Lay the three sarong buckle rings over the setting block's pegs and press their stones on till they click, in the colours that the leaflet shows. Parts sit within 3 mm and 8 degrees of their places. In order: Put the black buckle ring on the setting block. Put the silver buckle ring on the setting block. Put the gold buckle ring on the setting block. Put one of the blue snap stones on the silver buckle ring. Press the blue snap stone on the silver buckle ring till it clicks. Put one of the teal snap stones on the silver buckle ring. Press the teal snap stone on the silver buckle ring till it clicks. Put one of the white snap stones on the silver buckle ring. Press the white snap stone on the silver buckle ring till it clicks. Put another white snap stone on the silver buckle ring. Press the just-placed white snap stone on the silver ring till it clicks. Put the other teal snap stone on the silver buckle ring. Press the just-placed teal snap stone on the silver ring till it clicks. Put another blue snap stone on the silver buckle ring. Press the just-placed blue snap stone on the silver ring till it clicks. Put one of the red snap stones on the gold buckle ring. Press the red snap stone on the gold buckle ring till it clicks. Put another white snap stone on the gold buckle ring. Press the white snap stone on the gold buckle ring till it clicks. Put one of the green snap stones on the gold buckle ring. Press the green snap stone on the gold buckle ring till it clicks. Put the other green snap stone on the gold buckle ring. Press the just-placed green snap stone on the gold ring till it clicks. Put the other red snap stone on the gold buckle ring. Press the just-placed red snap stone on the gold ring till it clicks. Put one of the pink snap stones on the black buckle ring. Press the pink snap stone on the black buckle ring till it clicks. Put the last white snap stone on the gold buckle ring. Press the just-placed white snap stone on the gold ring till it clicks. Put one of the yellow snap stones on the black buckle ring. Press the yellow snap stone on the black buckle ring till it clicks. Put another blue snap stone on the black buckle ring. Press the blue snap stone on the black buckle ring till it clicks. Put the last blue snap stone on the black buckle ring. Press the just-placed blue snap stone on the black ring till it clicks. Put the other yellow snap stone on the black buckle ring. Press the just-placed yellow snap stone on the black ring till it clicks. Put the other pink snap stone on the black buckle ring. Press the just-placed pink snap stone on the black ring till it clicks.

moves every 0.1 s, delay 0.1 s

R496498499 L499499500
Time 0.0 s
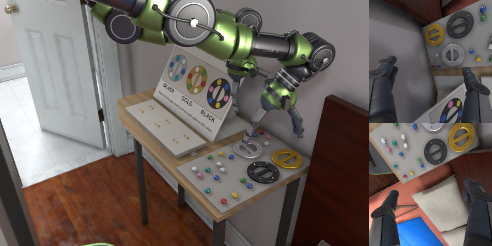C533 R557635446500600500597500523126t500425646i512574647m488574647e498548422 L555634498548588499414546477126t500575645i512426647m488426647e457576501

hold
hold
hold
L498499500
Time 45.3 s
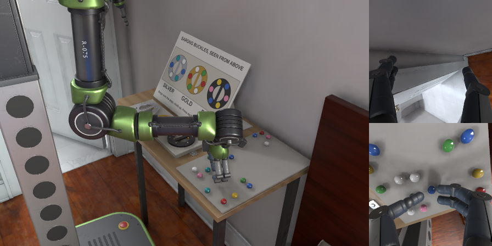C533 R523683460500600500525500403022t500480630i512519630m488519630e442617443 L424622704508566575516573434126t500575645i512426647m488426647e408602593

R500508499t500505500i500495500m500495500
Rt500505500i500495500m500495500
R500502499t500505500i500495500m500495500
Rt500505500i500495500m500495500
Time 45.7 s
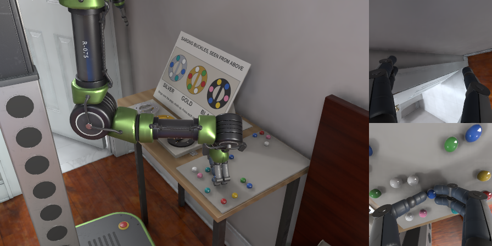C533 R523685460500600500525500403010t500486630i512513631m488513631e442617443 L424622704508566575516573434126t500575645i512426647m488426647e408602593

Rt500501500i500499500m500500499
Rt500502499i500499499m500499499
Rt500502498
hold
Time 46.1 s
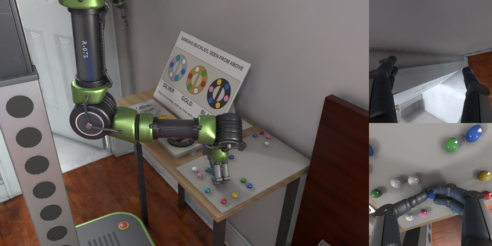C533 R523685460500600500525500403009t500487630i512512631m488512631e442617443 L424622704508566575516573434126t500575645i512426647m488426647e408602593

hold
R499495499
R498487500
R495476506501499500500
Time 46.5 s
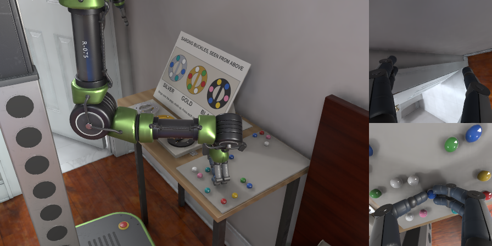C533 R523684460500600500525500403009t500487629i512512631m488512631e442617443 L424622704508566575516573434126t500575645i512426647m488426647e408602593

R489469515501497500500
R480471530500495500500
R472476544500493500500
R465485554500492500500
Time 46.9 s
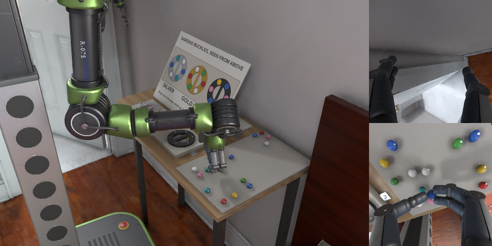C533 R518675468500600499529499404008t500487629i512512631m488512631e437616441 L424622704508566575516573434126t500575645i512426647m488426647e408602593

R462492559501491500500
R460497560501490500500
R460499561501490501500
R460500561501490501500
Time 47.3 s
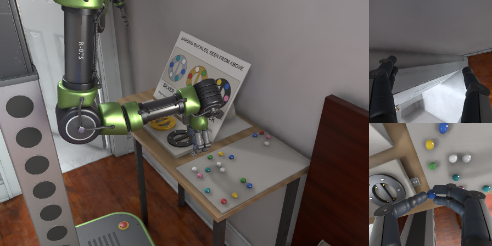C533 R506673488501600499539499408008t500487629i512512631m488512631e435615434 L424622704508566575516573434126t500575645i512426647m488426647e408602593

R460500562502491501500
R460500562502491500500
R460500562502490500500
R460500562501490500500
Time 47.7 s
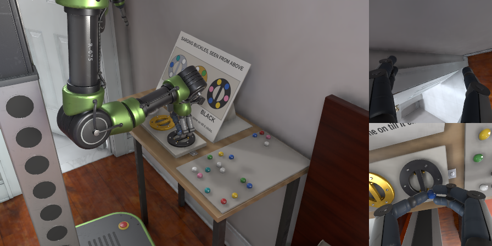C533 R491673511501600499550499413008t500487629i512512631m488512631e441616431 L424622704508566575516573434126t500575645i512426647m488426647e408602593

R461499562501490501500
R461499562501491501500
R461499562501491501500
R460500562502490501500
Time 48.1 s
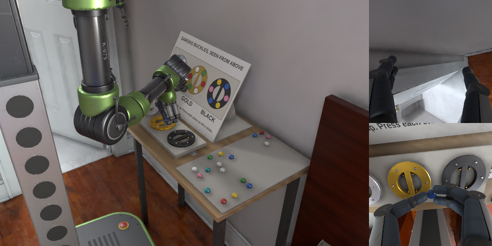C533 R480673529501600499558499418008t500487629i512512631m488512631e450617438 L424622704508566575516573434126t500575645i512426647m488426647e408602593

R460500562501490501500
R460499562501490501500
R461499562501491500500
R464499558501493500500
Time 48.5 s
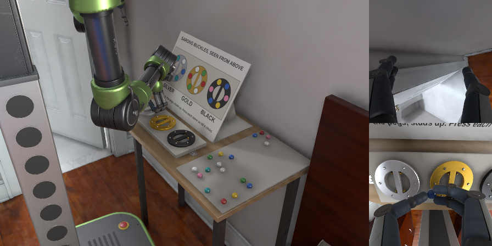C533 R467673549500600499567499426008t500487629i512512631m488512631e456617453 L424622704508566575516573434126t500575645i512426647m488426647e408602593

R467500552501495500500
R472500544
R477501534
R485503522
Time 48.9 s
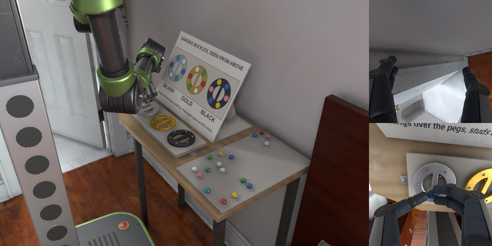C533 R457674565501600499570499429008t500487629i512512631m488512631e457614467 L424622704508566575516573434126t500575645i512426647m488426647e408602593

R492505511
R497505504
R499504500
hold
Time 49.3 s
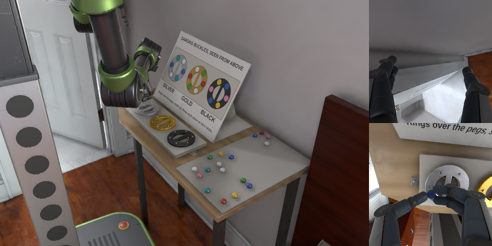C533 R455675568500600500570499429008t500487629i512512631m488512631e456613470 L424622704508566575516573434126t500575645i512426647m488426647e408602593

R500501499t500501500i500498498
hold
hold
hold
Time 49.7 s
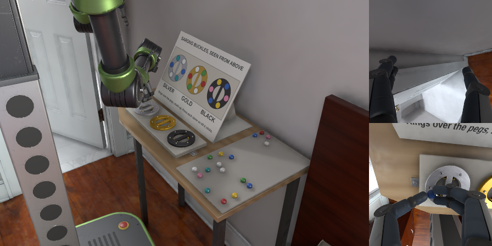C533 R455676568500600500570500429009t500486630i512512630m488512630e456613470 L424622704508566575516573434126t500575645i512426647m488426647e408602593

R498504500
R498508501
R498511502
R499511501
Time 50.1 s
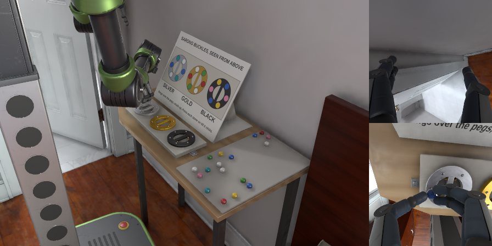C533 R455678569500600500570500429009t500486630i512512630m488512630e456613471 L424622704508566575516573434126t500575645i512426647m488426647e408602593

R499508500
R500506499
R500503499
R500502499i500499500
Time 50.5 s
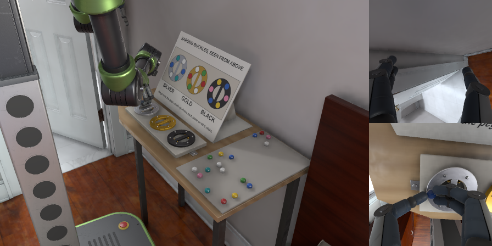C533 R455681569500600500570500429009t500486630i512512630m488512630e456613471 L424622704508566575516573434126t500575645i512426647m488426647e408602593

Rt500501500m500499500
Rt500499500i500501500m500501500
Rt500497500i500502500m500502500
Rt500497500i500503500m500503500
hold
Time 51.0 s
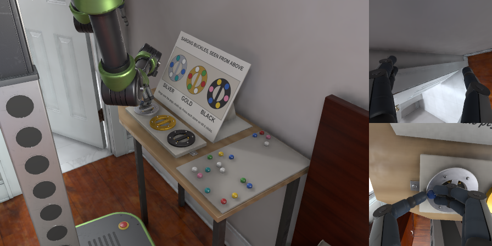C533 R455681569500600500570500429013t500484630i512514630m488514631e456613471 L424622704508566575516573434126t500575645i512426647m488426647e408602593

R500498499m500502500
R500493498
R502487497m500501500
R505486493
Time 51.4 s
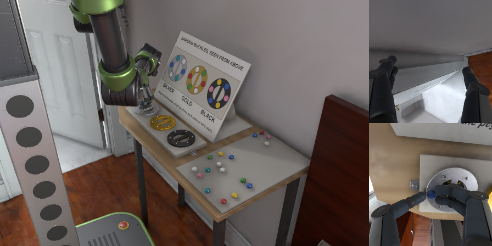C533 R455679569500600500570500429015t500483630i512515630m488515631e456613471 L424622704508566575516573434126t500575645i512426647m488426647e408602593

R509487489
R508494489
R505499492
R502505496
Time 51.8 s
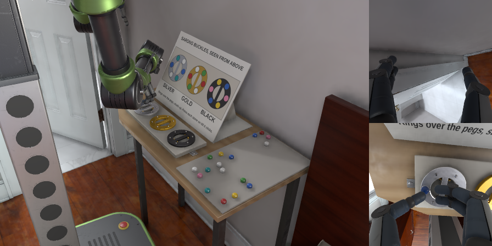C533 R457677566500600500570500429015t500483630i512515630m488516631e457614468 L424622704508566575516573434126t500575645i512426647m488426647e408602593

R501508498
R500512499
R500514499
R500514498t500498502
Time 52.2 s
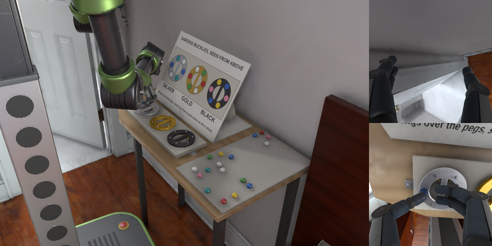C533 R457679566500600501570500429012t500486627i512515630m488516631e457614468 L424622704508566575516573434126t500575645i512426647m488426647e408602593

Rt500496503
R501510496499500500500t500494505
Rt500493507
Rt500491508
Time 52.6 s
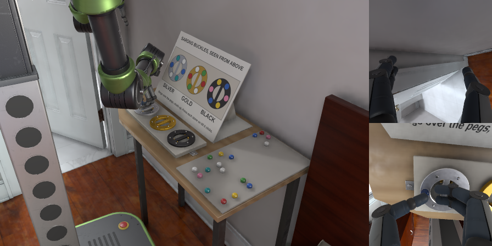C533 R457679567500600501570501429011t500488625i512515630m488516631e457614469 L424622704508566575516573434126t500575645i512426647m488426647e408602593

R501509496t500490509
R501506496t500486509i500504500m500503500
R501500496t500484509
R503494493t500483509m500503500
R505488489499501500500t500483509
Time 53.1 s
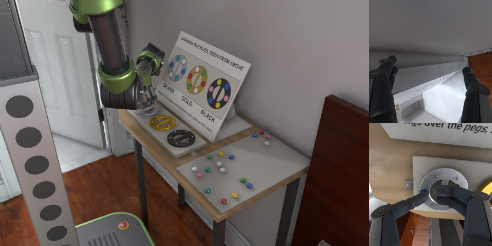C533 R458678566500600501570501429018t500483628i512518630m488518631e457614468 L424622704508566575516573434126t500575645i512426647m488426647e408602593

R511486477499502500500
R519486464500504499500t500499500
R528489450500505499500t500508496
R534493442500505500500t500510495
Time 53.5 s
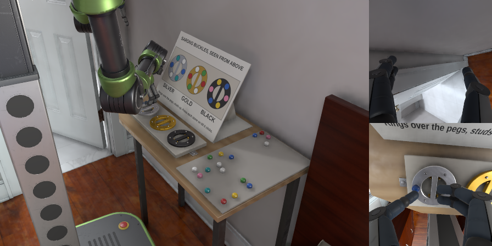C533 R462674559500600500568501427031t500471634i512519630m488519631e457616458 L424622704508566575516573434126t500575645i512426647m488426647e408602593

R537496438500505500500t500507496
R537499437499505500500
R537500436499506499500
R537500437499506499500
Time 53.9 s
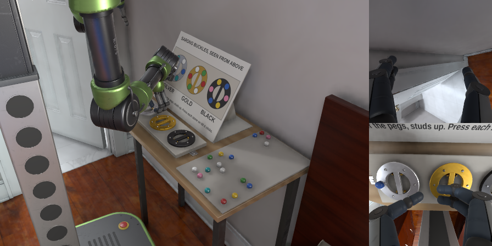C533 R474673539499600501564501423023t500479630i512519630m488519631e453617443 L424622704509566575516573434126t500575645i512426647m488426647e408602593

R537500436499506500500
R537500436499506500500
R538500436500506500500
R538500436500506499500
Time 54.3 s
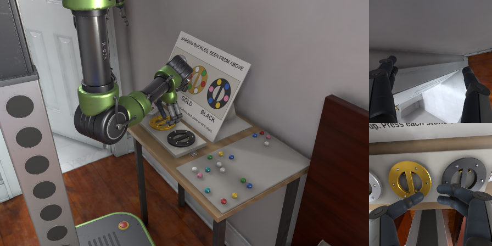C533 R486673518499600501558501419023t500479630i512519630m488519631e445616433 L424622704509566575516573434126t500575645i512426647m488426647e408602593

R538501436499506499500
R537501436499506499500
R538501436499505499500
R538500436499505499500
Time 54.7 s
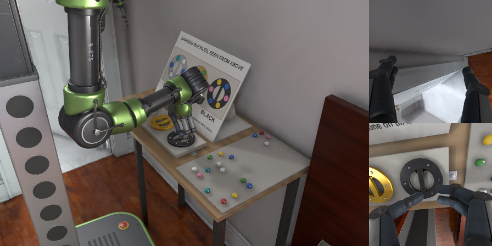C533 R499673498499600501552501415023t500479630i512519630m488519631e437615433 L424622704509566575516573434126t500575645i512426647m488426647e408602593

R537501438499505499500
R535503441
R531508449499503500500
R525513458
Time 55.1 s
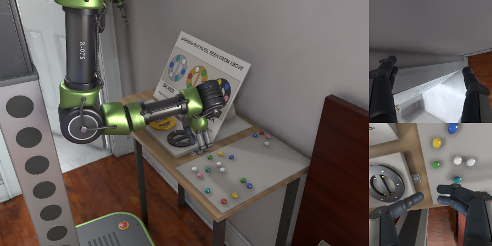C533 R511674478500600502548501412023t500479630i512519630m488519631e437616439 L424622704509566575516573434126t500575645i512426647m488426647e408602593

R517517471
R510516483
R504512493
R501508497
